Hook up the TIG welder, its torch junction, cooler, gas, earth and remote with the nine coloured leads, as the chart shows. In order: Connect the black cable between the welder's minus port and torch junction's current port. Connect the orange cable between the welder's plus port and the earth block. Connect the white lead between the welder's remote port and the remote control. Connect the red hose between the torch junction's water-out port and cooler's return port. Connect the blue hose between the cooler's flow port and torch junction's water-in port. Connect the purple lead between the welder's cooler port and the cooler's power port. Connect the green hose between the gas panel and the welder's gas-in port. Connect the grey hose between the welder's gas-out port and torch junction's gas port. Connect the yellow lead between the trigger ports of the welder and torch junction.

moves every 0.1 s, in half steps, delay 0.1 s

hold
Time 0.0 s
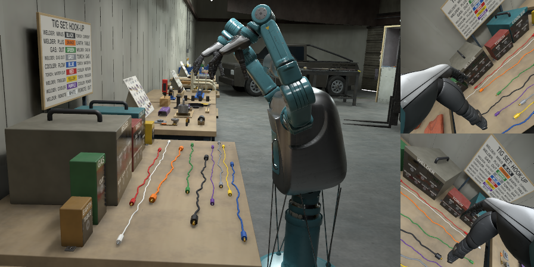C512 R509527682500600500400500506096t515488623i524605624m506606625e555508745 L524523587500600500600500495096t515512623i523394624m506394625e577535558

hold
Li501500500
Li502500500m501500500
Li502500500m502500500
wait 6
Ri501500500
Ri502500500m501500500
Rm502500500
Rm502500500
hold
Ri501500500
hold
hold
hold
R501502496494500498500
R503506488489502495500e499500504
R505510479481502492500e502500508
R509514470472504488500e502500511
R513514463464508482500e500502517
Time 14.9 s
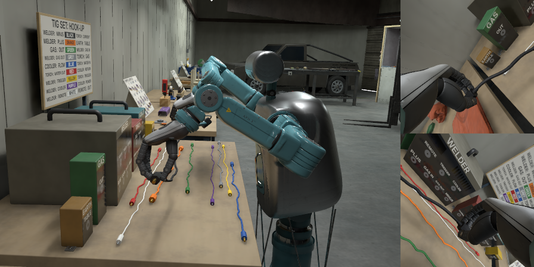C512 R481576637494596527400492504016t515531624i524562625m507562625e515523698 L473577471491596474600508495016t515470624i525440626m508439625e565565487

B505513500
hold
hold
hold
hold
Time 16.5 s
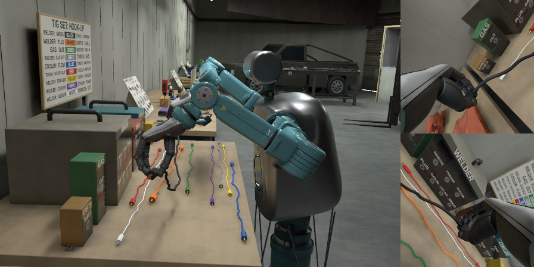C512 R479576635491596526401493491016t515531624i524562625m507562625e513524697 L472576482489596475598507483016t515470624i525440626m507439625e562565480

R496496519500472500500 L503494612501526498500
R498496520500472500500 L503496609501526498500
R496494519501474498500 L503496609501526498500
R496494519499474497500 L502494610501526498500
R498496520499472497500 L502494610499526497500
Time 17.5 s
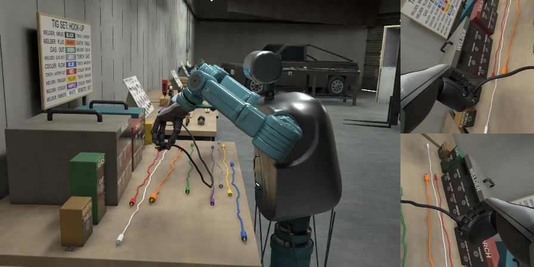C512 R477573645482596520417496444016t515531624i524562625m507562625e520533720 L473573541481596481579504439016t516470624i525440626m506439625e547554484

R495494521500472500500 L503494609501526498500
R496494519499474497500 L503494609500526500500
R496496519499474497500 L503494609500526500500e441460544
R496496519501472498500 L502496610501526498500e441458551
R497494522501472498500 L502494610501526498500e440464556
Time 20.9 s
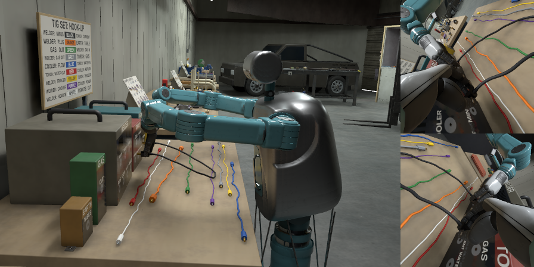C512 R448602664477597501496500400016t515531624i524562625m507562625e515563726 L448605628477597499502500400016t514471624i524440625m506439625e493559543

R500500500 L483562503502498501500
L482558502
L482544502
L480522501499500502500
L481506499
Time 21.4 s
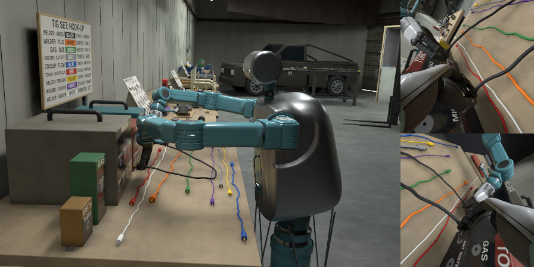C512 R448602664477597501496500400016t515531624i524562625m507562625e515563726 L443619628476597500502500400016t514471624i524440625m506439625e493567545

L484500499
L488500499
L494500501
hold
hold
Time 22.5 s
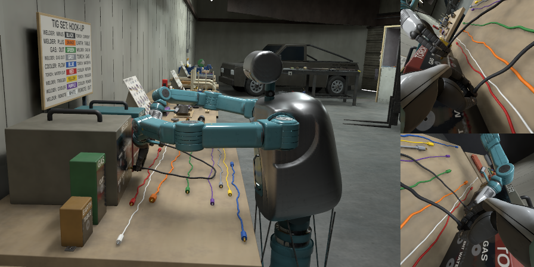C512 R448602664477597501496500400016t515531624i524562625m507562625e515563726 L439619628476597499502500400016t516470624i524440626m507439625e492569548

L485500497
L485500497
L482500495
L480500494t501466485i497520492m498514493
L477502494
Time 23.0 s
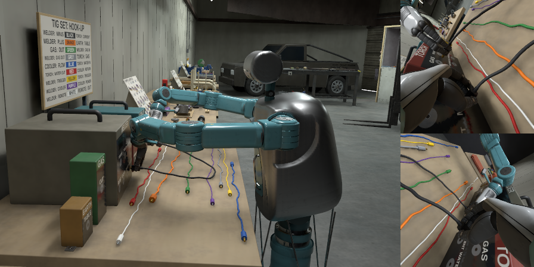C512 R448602664477597501496500400016t515531624i524562625m507562625e515563726 L437619628476597500502500400016t517470624i524439626m507439625e492569550

L476502493
L481500496
L482500498t502467485i495519492m499516492
hold
hold
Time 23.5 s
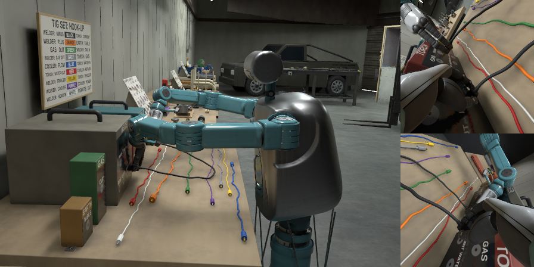C512 R448602664477597501496500400016t515531624i524562625m507562625e515563726 L436619628477597499502500400016t519470624i527440626m507439625e492570552

hold
L492500497
L499500497
L503500499
L504500501
L506500502
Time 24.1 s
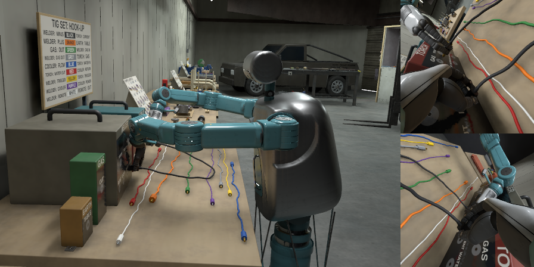C512 R447602664477597501496500400016t515531624i524562625m507562625e515563726 L436619628476597499503500400016t518470624i527440626m506439625e492569550

hold
hold
R501504491 L504500501t502474490i495513495m499512494
R502508482500502500500 L506498502t501491498i498505499m500504499
R502510480 L512486501t500501500i501500500m500499500
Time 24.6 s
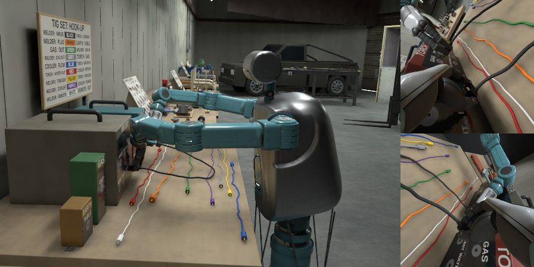C512 R448602663477597501496500400016t515531624i524562625m507562625e515563726 L437619628475597499503500400016t517471624i526440626m506439625e492569550

R501508484500502500500 L519472501i501499500e501476488
L533454501t501501499i501498499m500499499e503464478
L547444498t501502500i500497500m500497500e504458469
L563444497t499507500i499490500m500491500e508456460
R500500500 L574444498i498490500m500491500e511456459
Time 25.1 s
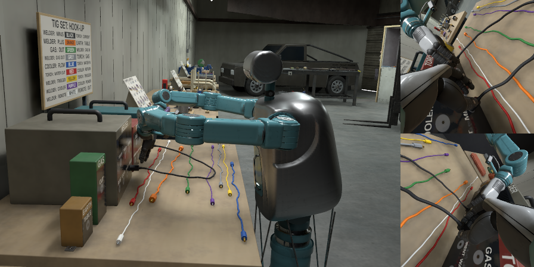C512 R448604660477597501495500400016t515531624i524562625m507562625e514563725 L445609628475597499503500400022t517473624i527437626m506436625e493563545

L579452498e512460465
L572464501i498497500e512466472
L553478500t499500500
L533486501i499500500
L516494501
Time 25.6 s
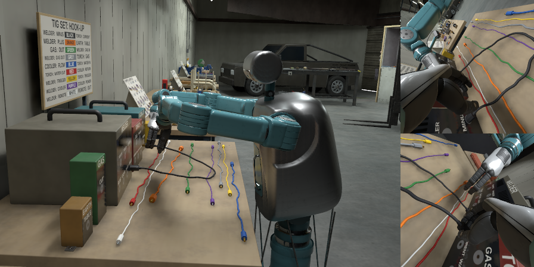C512 R448604660477597501495500400016t515531624i524562625m507562625e514564725 L462600628475597499503500400036t515479624i524428626m506428625e496553537

hold
hold
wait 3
Rt504525490m499489496
hold
hold
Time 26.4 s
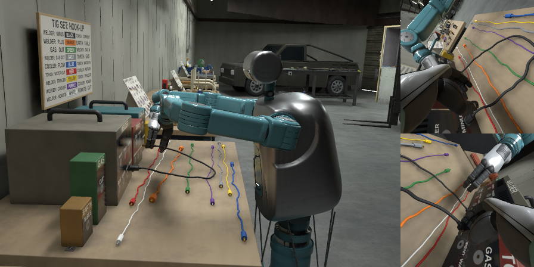C512 R448604660477597501495500400016t516531624i524562625m506563625e514564725 L464599628476597499502500400036t515478624i524428626m506428625e496552536

hold
hold
R496514499
R491532499
R486550500
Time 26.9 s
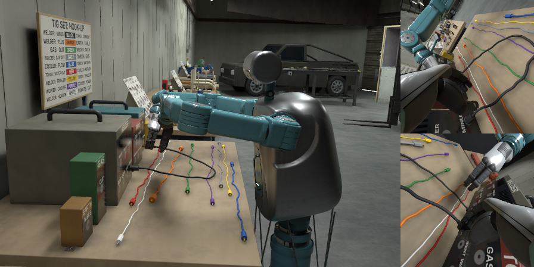C512 R447606660477597501495500400016t516531624i524563625m506563625e514564725 L464599628476597499502500400036t515478624i524428626m506428625e496552536

R483560500
R481560499499498502500e491524489
R480552501e490518486
R480530501
R481512499
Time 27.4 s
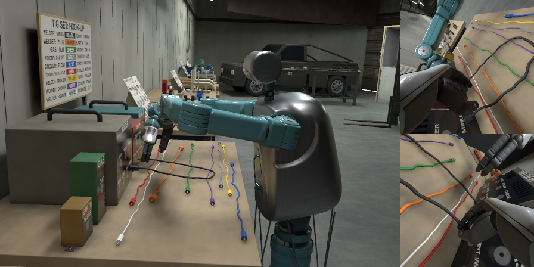C512 R442620660477597501496500400016t516531624i524563625m506563625e512570722 L463599628476597499502500400036t515478624i524428626m506428625e496552536

R483502500
R486500500
hold
R497500501
R497500501t502524491
hold
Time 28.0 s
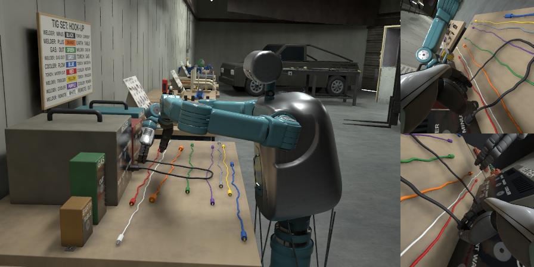C512 R439621660476597501496500400016t517531624i524563625m506562625e510571719 L464599628476597499502500400036t515478624i524428626m506428625e496552536

hold
Rt502530487i498483494m499486494
Rt502532486i497483493m499485493
R493500503i497483493
R489500505
R486500503
R485502504
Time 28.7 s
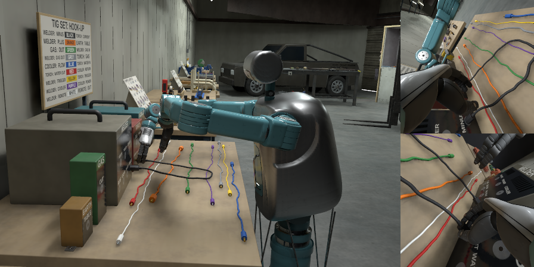C512 R438621660477597501496500400016t516531624i524562625m506562625e509572718 L464599628476597499502500400036t515478624i524428626m506428625e496552536

R485500504
R485500504
R482500505
R479502505
R477502506
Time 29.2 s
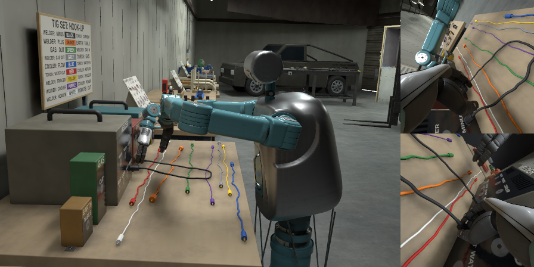C512 R437621660477597500497500400016t517532624i525563625m506562625e508572716 L464599628475597499502500400036t515478624i524428626m506428625e496552536

R479502505
R481500504t502532485i497483494m499484492
R482500502
hold
hold
R492500502
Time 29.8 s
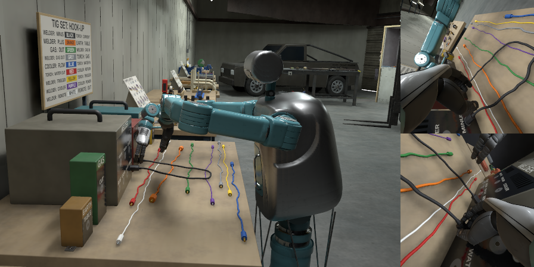C512 R435621660477597501497500400015t520532624i526563625m505562625e507572715 L464599628475597499502500400036t515478624i524428626m506428625e496552536

R500500500
R503500499
R506500499
hold
R506500499
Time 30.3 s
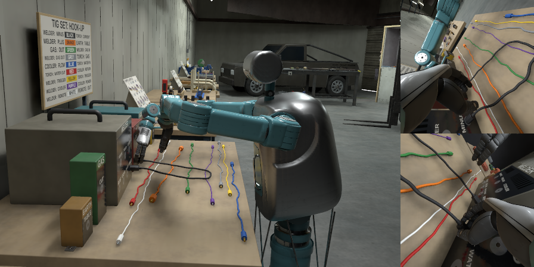C512 R436621660476597501496500400016t518532624i525562625m505562625e508572717 L463599628476597499502500400036t515478624i524428626m506428625e496552536

hold
hold
Rt502525490i497488496m501488495 L502498494500494500500
R507498497t501509498i499496499m500496499 L503496488501488498500
R511484498t500499500i500501500m499500500 L505492482503480499500
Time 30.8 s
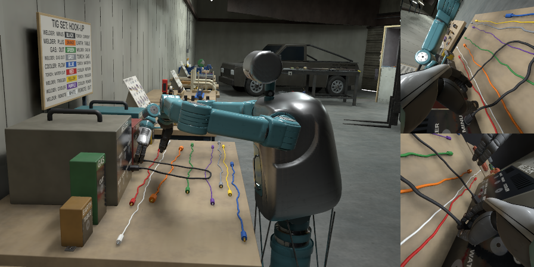C512 R436621660476597501496500400016t517532624i525562625m505563625e508572717 L463599628476597499504500400036t515478624i524428626m506428625e496552536

R521468498t500499500i501501500m499501500 L504492476503472499500
R538448497t501499499i501502500m500502499 L505490472503466499500
R557438498t500497500i500503500m500504500e528464541 L504490469503464499500
R574438498t499492500i499508500m501509500e539462549 L505490467503464499500e514472480
R588442502501502498500m501507500e545468551 L505488467501464498500
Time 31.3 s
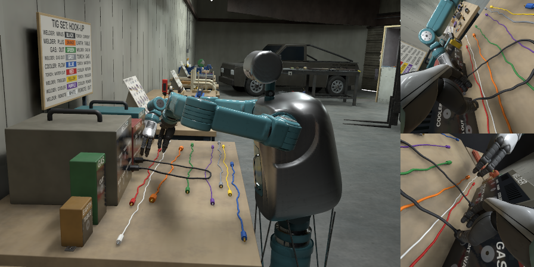C512 R444611660476597501496500400021t517529624i525565625m505565625e512567723 L465597621477597495530502405036t515478624i524428626m506428625e499547530

R588450524498510499500e560474558 L505488467501462498500
R575462549498518499500m501501500 L504490469503462499500
R552476577498528499500 L503490468503462499500
R528484594500536500500 L503490468501464498500
R515488602499538502500 L504490469501464498500
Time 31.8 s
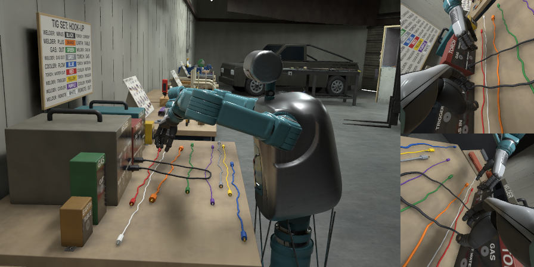C512 R463599669476597504483499401035t516522624i524572625m506572625e529561738 L466594612480598490560504420036t515478624i524428626m506428625e503542525

R512490603499538502500t499500500 L504490469503462499500
R512490603499538502500 L505490467503462499500
R512490603499538502500 L504490466501464498500
R509490603499540502500 L504490469501464498500e510478500
R509490603500540500500 L504490469503464499500
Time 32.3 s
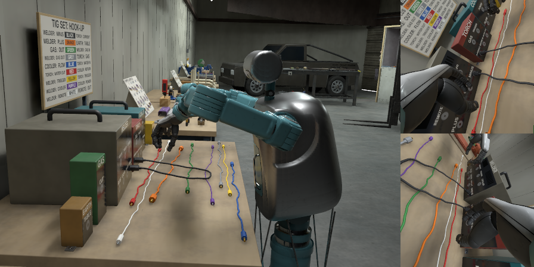C512 R467596697476597511450497414035t515522624i524572625m506572625e549563748 L467591603485598487583505445036t515478624i524428626m506428625e505539523

R511488604500538500500 L505488467503464499500
R512488603501538503500 L504490466501464498500
R510490602501538503500 L503490471501466498500
R509490603499538502500 L503492475501470498500
R509490603499538502500 L501494481501478498500
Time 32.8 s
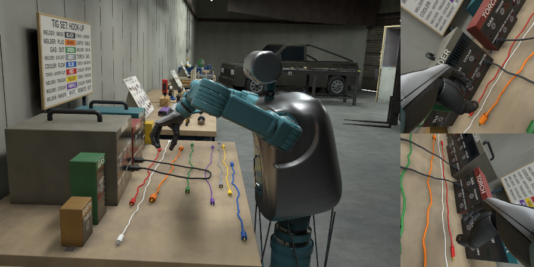C512 R470593725480596518423496437035t515522624i524572625m506572625e563564751 L469589595491599486597505475036t515478624i524428626m506428625e507535523

R512490603499540502500 L501496488500486500500
R512490603502540501500 L502498494
R509488603502538501500 L501500498500498500500
R509488603501538503500
R510490602499538502500
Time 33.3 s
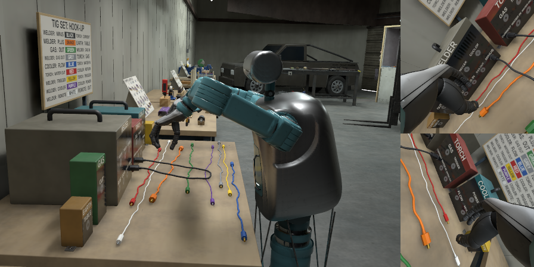C512 R473591753486596523405494468035t515522624i524572625m506572625e570565752 L469588592493599485599505487036t515478624i524428626m506428625e508534523

R510490594499536502500
R508492583502532501500
R506494562502524501500
R503496538502516501500
R500498517
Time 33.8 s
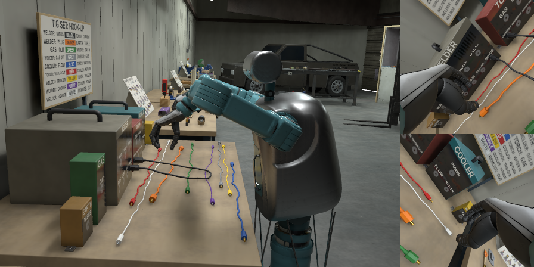C512 R476588776492596525400492498035t515522624i524572625m506572625e570564752 L469588592493599485599505487036t515478624i524428626m506428625e508534523

hold
R500500500
R500500500
hold
B497502500
B488509500
B477518499
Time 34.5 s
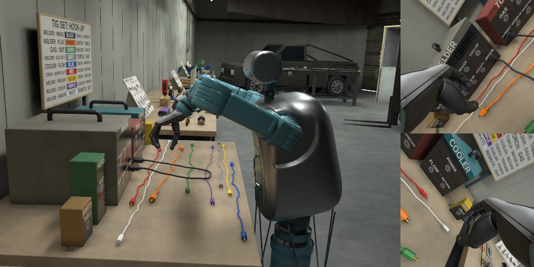C512 R476588778493596526400492501035t515522624i524572625m506572625e570564751 L469588592493599485599505487036t515478624i524428626m506428625e508534522

B467527499
B460532499
B457534499
B460532499
B466527499
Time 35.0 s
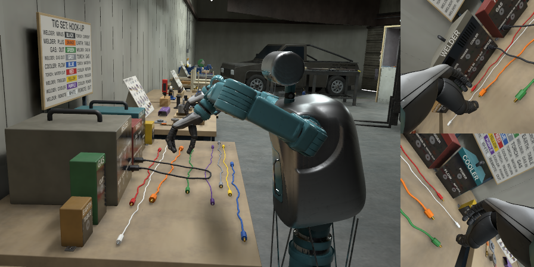C512 R495588763493596526400492501035t515522624i524572625m506572625e588564736 L487588577493599485599505486036t515478624i524428626m506428625e526534507

B475520499
B487511500
hold
hold
hold
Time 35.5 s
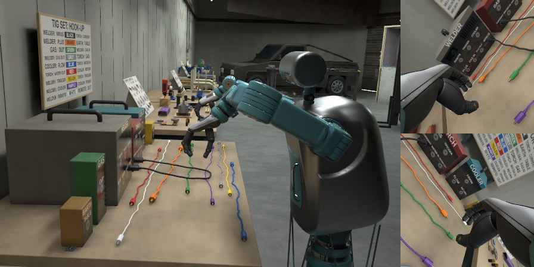C512 R507588753493596526400492501035t515522624i524572625m506572625e600564726 L499588567493599486599505486036t515478624i524428626m506428625e537534498

hold
hold
hold
hold
hold
R487510501 L487508501
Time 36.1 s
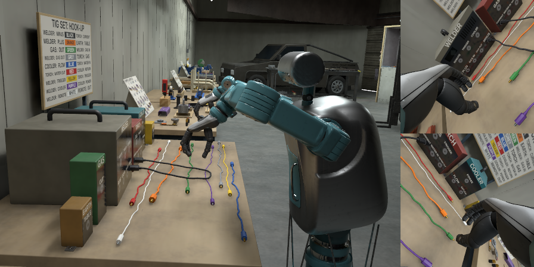C512 R506588753493596526400492501035t515522624i524572625m506572625e600564727 L498588567493599485599505486036t515478624i524428626m506428625e536534498

R471524500500502500500 L470516501500498500500
R450542499500504500500 L448528501
R434554501500506500500 L431538501500498500500
R422562500500506500500 L418544502500496500500
R421568499500506500500 L414550502e477532526
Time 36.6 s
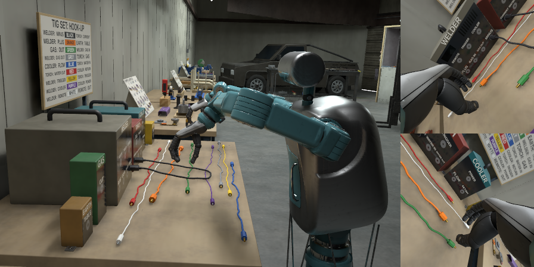C512 R494597753494596526400493504035t515522624i524572625m506572625e592565726 L486594567494599485599504488036t515478624i524428626m506428625e533539500

R427566501502506501500 L414554502499496502500e477530530
R437560500 L417556501e477536530
R454546500 L426556502e478540529
R471532500 L438554501502500501500e482536526
R487514501 L460540502
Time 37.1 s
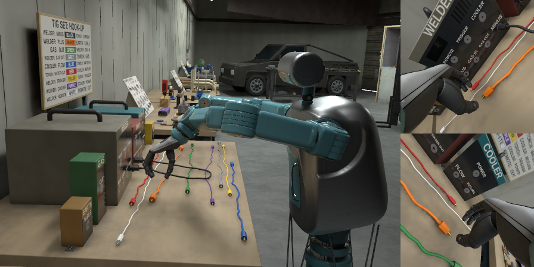C512 R478613753495596526401492508035t515522624i524572625m506572625e575569722 L465609568495599484599504490036t515478624i524428626m506428625e527548508

L477526501
L490514500
L496506499
hold
hold
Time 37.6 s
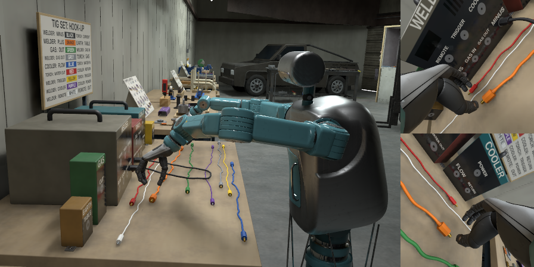C512 R477614753494596527401492507035t515522624i524572625m506572625e573569721 L460614568494599485599505490036t515478624i524428626m506428625e525552511

hold
R499512494 L501510506
R498526489500502500500 L499524512
R498542482 L499540519500498500500
R498550479500502500500 L501550523
R499548484 L502550518
